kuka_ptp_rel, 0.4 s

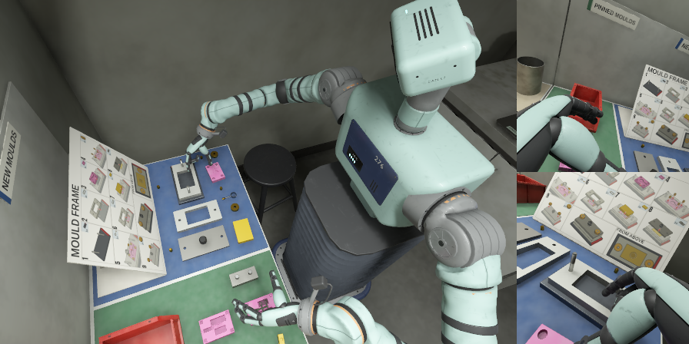R joints 9 53 -5 101 86 -65 31, 468 -340 853, -3 41 -91, 100 7 0, 45, tips 13 0 105, 13 79 105, 5 37 63. L joints 13 54 -9 136 64 -61 113, 438 165 1029, 21 -87 -44, -94 -30 15, 81, tips 13 10 103, 18 -89 104, 3 -89 105. Torso joints 266. Base. Camera 512 307 1682, -23 -54 -81, -94 34 4

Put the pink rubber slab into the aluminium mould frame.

R: PTP_REL {A1 -8.05, A2 0.65, A3 6.36, A4 -1.05, A5 17.07, A6 -0.12, A7 -11.21}
R: GRIP(42.6)
R: SET_thumb({thumb_x 0.0, thumb_y 1.1, thumb_z 0.0})
R: SET_index({index_x 0.1, index_y -2.6, index_z 0.2})
R: SET_middle({middle_x 0.0, middle_y 0.0, middle_z -1.0})
L: PTP_REL {A1 0.27, A2 0.09, A3 0.02, A4 -0.05, A5 0.18, A6 -0.15, A7 0.15}
SET_torso({t1 -1.1})
